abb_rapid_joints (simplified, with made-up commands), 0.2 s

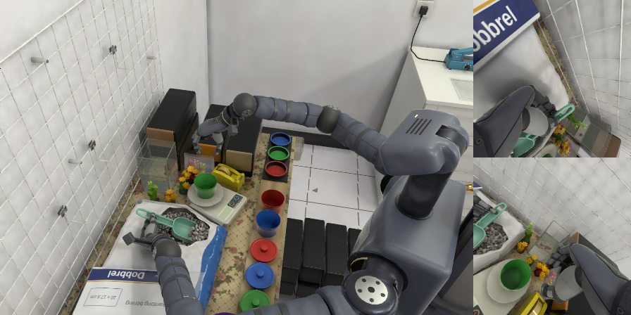R joints 82 30 -66 81 63 -72 26, 677 -113 189, 4 4 -100, 93 37 5, 41, tips 15 19 124, 23 76 125, 6 76 125, -10 40 66, -21 39 59. L joints 87 47 -107 87 -115 15 -12, 708 161 100, 57 -82 -4, -41 -33 85, 0, tips 15 -39 124, 20 -53 125, 5 -51 126, -12 -49 122, -28 -49 109. Torso joints 512. Base. Camera 125 691 1044, 36 -65 -67, -86 -50 3
T_ROB_R: MoveAbsJ [82.1,30.3,-65.5,80.5,63.4,-72.0,25.8], v10, fine, tool0;
T_ROB_R: g_MoveTo 41.5;
T_ROB_R: Set_thumb [15.2,19.4,124.1];
T_ROB_R: Set_index [23.5,76.1,125.0];
T_ROB_R: Set_middle [6.4,75.6,124.8];
T_ROB_R: Set_ring [-10.1,40.3,65.5];
T_ROB_R: Set_little [-21.5,39.3,59.1];
T_ROB_L: MoveAbsJ [86.6,47.1,-106.8,86.9,-115.0,15.0,-11.8], v10, fine, tool0;
T_ROB_L: g_MoveTo 0.0;
T_ROB_L: Set_thumb [15.2,-38.6,123.8];
T_ROB_L: Set_index [20.0,-52.6,124.9];
T_ROB_L: Set_middle [5.0,-51.1,125.6];
T_ROB_L: Set_ring [-12.5,-49.2,121.9];
T_ROB_L: Set_little [-27.8,-48.7,109.2];
Set_torso [512.2];
Set_base [0.0,0.0,0.0];

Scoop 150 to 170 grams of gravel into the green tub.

T_ROB_R: MoveAbsJ [82.2,30.2,-65.6,80.5,63.4,-72.0,25.8], v10, fine, tool0;
T_ROB_R: g_MoveTo 41.2;
T_ROB_R: Set_thumb [15.2,17.4,124.1];
T_ROB_R: Set_index [23.5,76.1,126.0];
T_ROB_R: Set_middle [6.4,76.6,124.8];
T_ROB_R: Set_ring [-10.1,40.3,66.5];
T_ROB_R: Set_little [-21.5,39.3,60.1];
T_ROB_L: MoveAbsJ [91.1,45.2,-112.2,82.8,-93.6,14.4,-25.1], v150, fine, tool0;
T_ROB_L: Set_thumb [13.7,-69.8,107.9];
T_ROB_L: Set_index [19.5,-34.4,116.2];
T_ROB_L: Set_middle [5.0,-43.2,121.0];
T_ROB_L: Set_ring [-11.3,-43.0,118.8];
T_ROB_L: Set_little [-25.8,-46.7,108.2];
Set_base [0.1,0.0,0.0];
